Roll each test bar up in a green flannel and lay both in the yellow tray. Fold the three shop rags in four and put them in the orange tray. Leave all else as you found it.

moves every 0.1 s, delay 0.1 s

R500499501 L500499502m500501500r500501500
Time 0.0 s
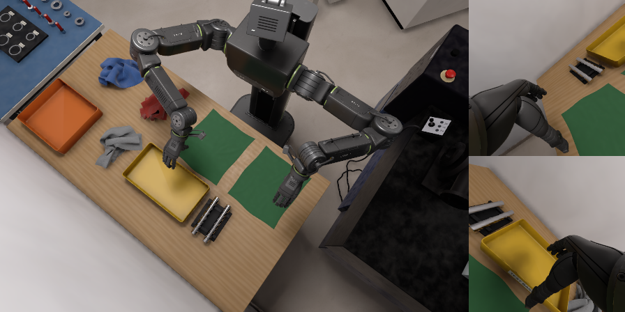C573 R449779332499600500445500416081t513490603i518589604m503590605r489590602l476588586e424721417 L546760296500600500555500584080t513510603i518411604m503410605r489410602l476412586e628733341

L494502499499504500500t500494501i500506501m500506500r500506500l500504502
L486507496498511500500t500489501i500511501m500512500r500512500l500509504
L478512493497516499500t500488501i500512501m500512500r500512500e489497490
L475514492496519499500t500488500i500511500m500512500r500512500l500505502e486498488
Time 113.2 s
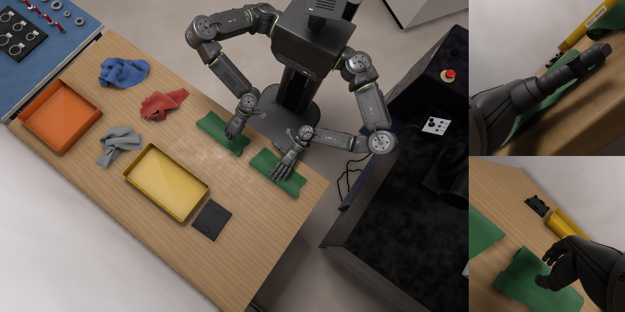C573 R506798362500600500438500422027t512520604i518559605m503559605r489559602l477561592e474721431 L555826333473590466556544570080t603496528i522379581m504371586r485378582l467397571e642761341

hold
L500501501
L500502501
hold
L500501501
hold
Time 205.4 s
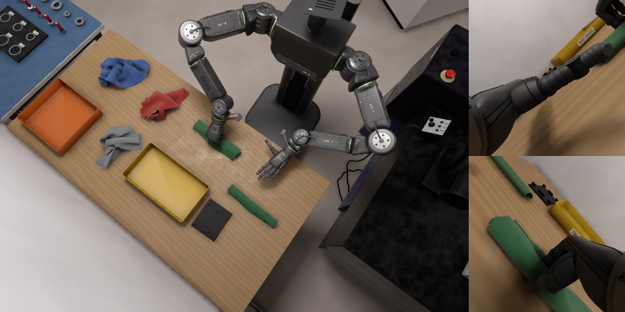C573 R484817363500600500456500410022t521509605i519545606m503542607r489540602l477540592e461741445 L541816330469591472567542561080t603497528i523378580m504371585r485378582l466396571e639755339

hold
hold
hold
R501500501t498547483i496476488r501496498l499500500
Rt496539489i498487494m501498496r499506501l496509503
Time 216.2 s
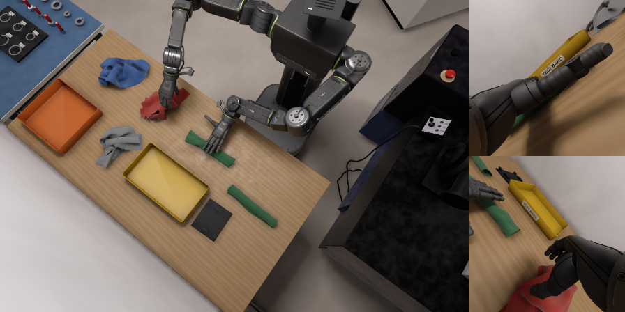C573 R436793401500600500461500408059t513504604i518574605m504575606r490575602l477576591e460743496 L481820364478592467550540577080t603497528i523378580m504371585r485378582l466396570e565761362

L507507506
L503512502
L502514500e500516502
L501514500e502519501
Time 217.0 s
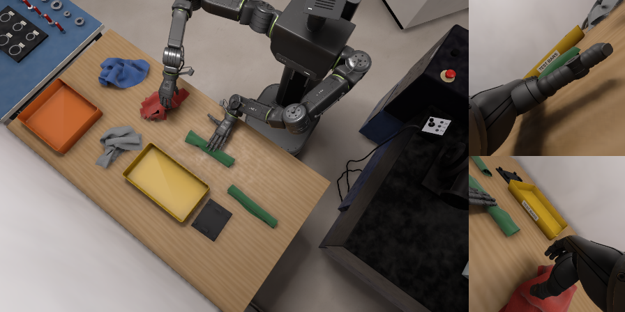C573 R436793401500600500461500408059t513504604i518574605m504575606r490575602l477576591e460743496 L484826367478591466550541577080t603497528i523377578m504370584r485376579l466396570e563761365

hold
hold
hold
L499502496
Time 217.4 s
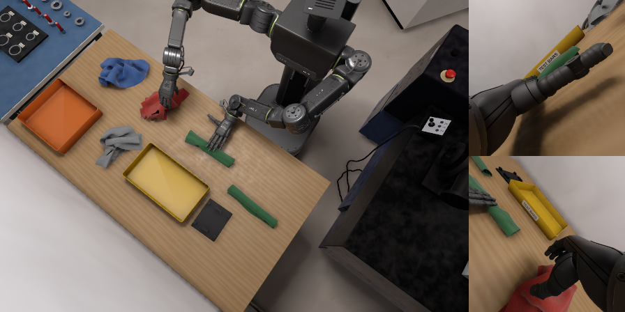C573 R436793401500600500461500408059t513504604i518574605m504575606r490575602l477576591e460743496 L484827367478591465550541576080t603497528i523377578m504369584r485376579l466396570e563762365

L496503492e503507499
L494503489e502511500
L493504487e503512500
L493504487e503512500
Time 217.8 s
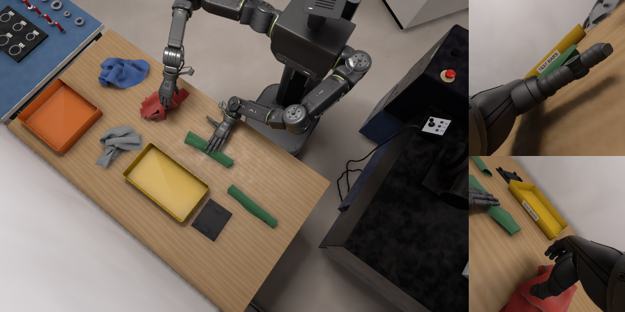C573 R436793401500600500461500408059t513504604i518574605m504575606r490575602l477576591e460743496 L482827364478591465550541576080t603497528i523376577m504370584r485376579l466396570e564764365

L493504487e502512501
L493504487e502511501
L493505487e502511502
L493505487e502511502
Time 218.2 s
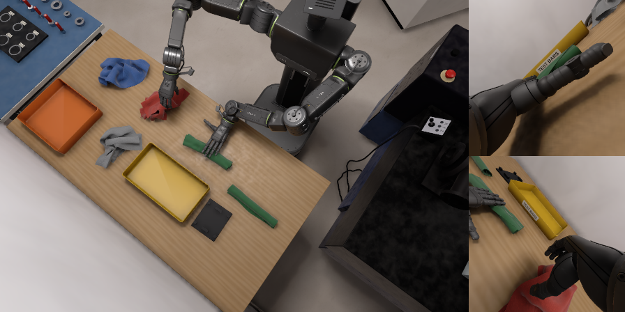C573 R436793401500600500460500408059t513504604i518574605m504575606r490575602l477576591e460743496 L479827359478591465550541576080t603497528i523376577m504370585r485376579l466394568e565767365

L493505487e501511503
L493505487e501510503
L493505487e500510504
L493505487e500510505
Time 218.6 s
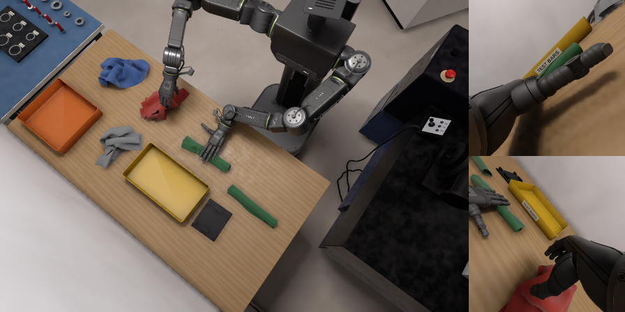C573 R436793401500600500461500408059t513504604i518574605m504575606r490575602l477576591e460743496 L476828355478591465550541576080t603497528i523376578m504371585r486377581l466394568e565770366

L493505487e499510506
L493505487e499510506
L493505487e498510507
L493505487e497510508
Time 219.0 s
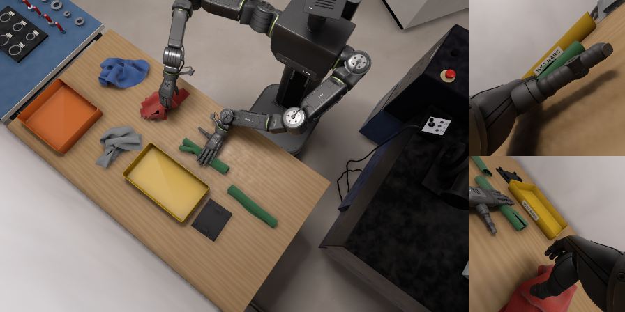C573 R436793402500600500460500408059t513504604i518574605m504575606r490575602l477576591e460743496 L473828351479591465550541576080t603497528i523376578m504371585r486377581l466394568e565772367

L492505487e497509509
L492506487e495509511
L493506487e496508510
L496506491
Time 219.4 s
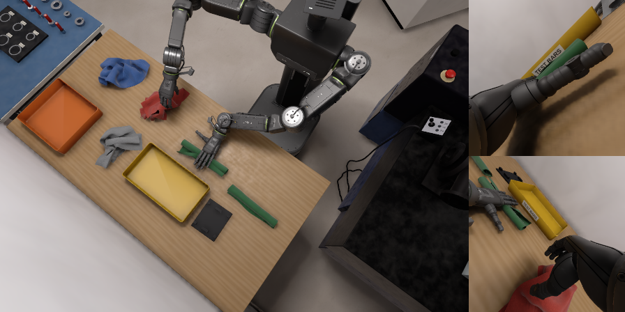C573 R436793402500600500461500408059t513504604i518574605m504575606r490575602l477576591e460743496 L470829346479591465550541576080t603497528i523377579m504371585r486378582l466394568e563775370

hold
L500505498
L501505499
hold
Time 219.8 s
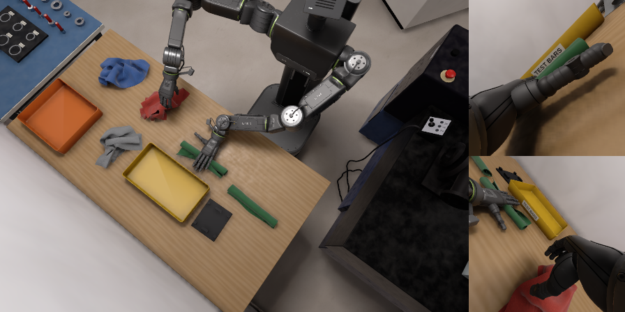C573 R436793402500600500461500408059t513504604i518574605m504575606r490575602l477576591e460743496 L469829345479591465550541576080t603497528i523377579m504371585r486378582l466394568e563775371

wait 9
L501497500
L501489500e504504497
L501482499e506504495
L503478501e506503494
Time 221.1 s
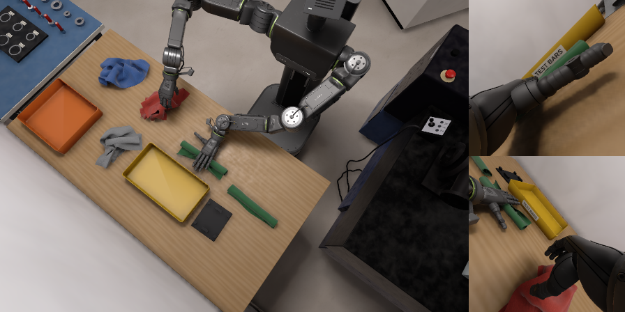C573 R436793401500600500461500408059t513504604i518574605m504575606r490575602l477576591e460743496 L469826345479592466550540577080t603497528i523378580m504371585r486378582l466396570e564776370

L507481508
L511488515
L514492520
L515494521
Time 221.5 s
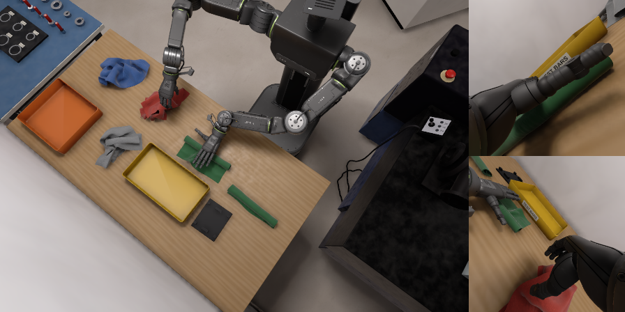C573 R436793401500600500461500408059t513504604i518574605m504575606r490575602l477576591e460743496 L472821349478592466550540577080t603497528i523378580m504371585r485378582l466396570e567777366

L515494522
L515496520
L511501515
L506508508
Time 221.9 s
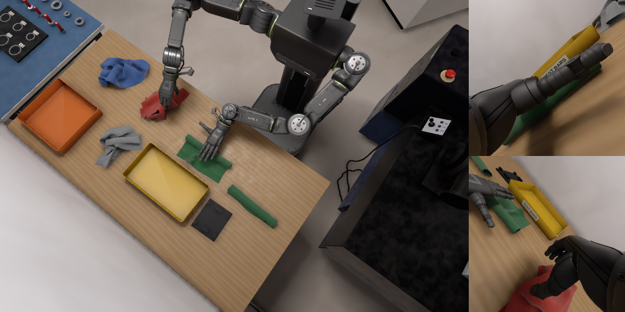C573 R436793401500600500461500408059t513504604i518574605m504575606r490575602l477576591e460743496 L476820355478592466550540577080t603497528i523378580m504371585r485378582l466396570e570778365

L502512503
L501514501
L501514500
L502513500
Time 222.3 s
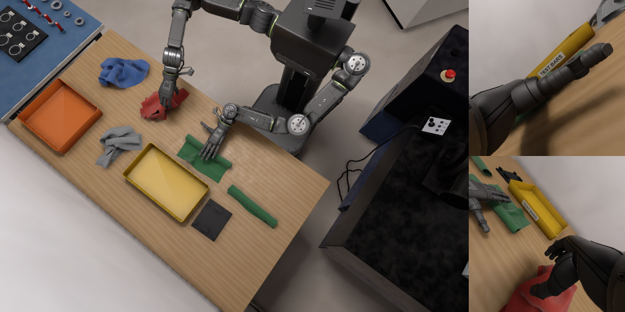C573 R436793401500600500461500408059t513504604i518574605m504575606r490575602l477576591e460743496 L477825356479592466550540577080t603497528i523378580m504371585r485378582l466396570e570781366

L502509500
hold
hold
hold
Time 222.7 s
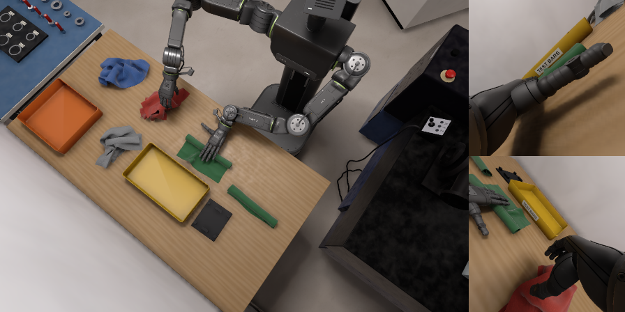C573 R436793401500600500461500408059t513504604i518574605m504575606r490575602l477576591e460743496 L477827356479592467550540577080t603497528i523378580m504371585r485378582l466396570e570782367

L501490501e497493498
L502480502
L502473502
L504472500
L513477488502501499500
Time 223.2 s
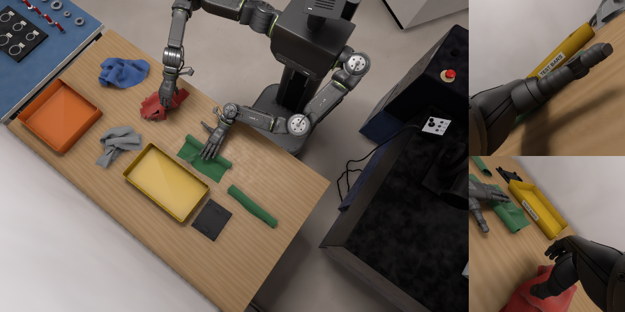C573 R436793401500600500461500408059t513504604i518574605m504575606r490575602l477576591e460743496 L477821357478592466550540577080t603497528i523378580m504371585r485378582l466396570e570778364

L523483475503501498500
L530488465504502497500e531491470
L533490462505502497500e534489470
L533490462505502497500e535488472
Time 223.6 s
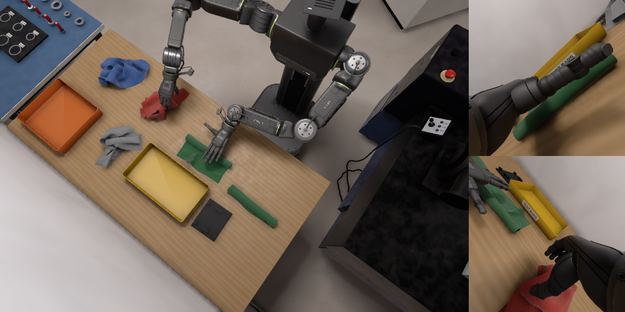C573 R436793401500600500461500408059t513504604i518574605m504575606r490575602l477576591e460743496 L484815348480593470552536577080t603497528i523378580m504371585r485378582l466396570e580775355

L533489462505502496500e535489475
L533490462505502496500e535490478
L534489463506502496500e535489480
L535488466506502496500e534487482
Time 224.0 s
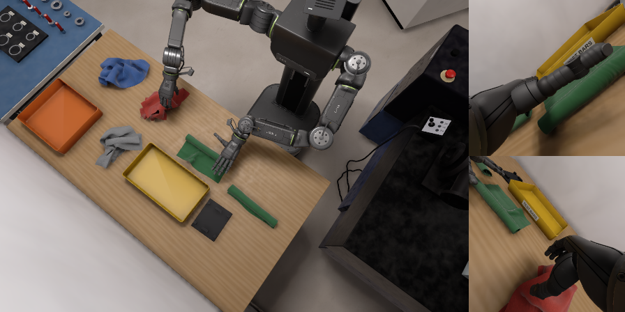C573 R436793401500600500461500408059t513504604i518574605m504575606r490575602l477576591e460743496 L494812337483595476556530578080t603497528i523378580m504371585r485378582l466396570e589772348

L536486471506501496500e534486484
L536485474505501496500
L536485476506501496500
L536485476506501496500
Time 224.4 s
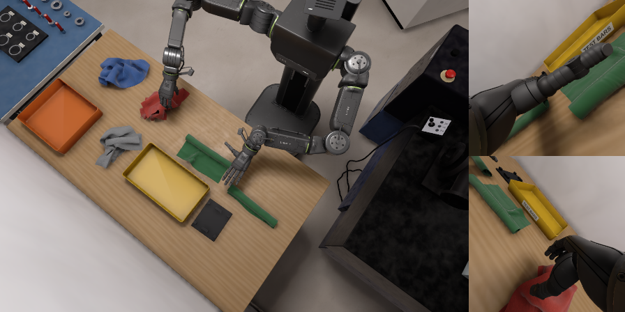C573 R436793401500600500461500408059t513504604i518574605m504575606r490575602l477576591e460743496 L508808325488598483559521578080t603497528i523378580m504371585r485378582l466396570e605767341

L537485476506501495500
L537485476506502495500
L534486478505502496500
L524489484504501497500
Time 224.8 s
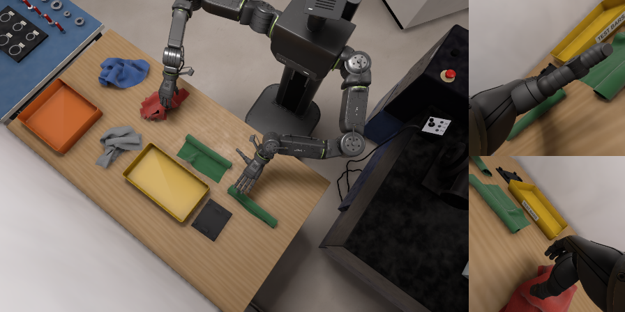C573 R436793401500600500461500408059t513504604i518574605m504575606r490575602l477576591e460743496 L519803318492599490561513579080t603497528i523378580m504371585r485378582l466396570e613764339

L513494492
hold
hold
hold
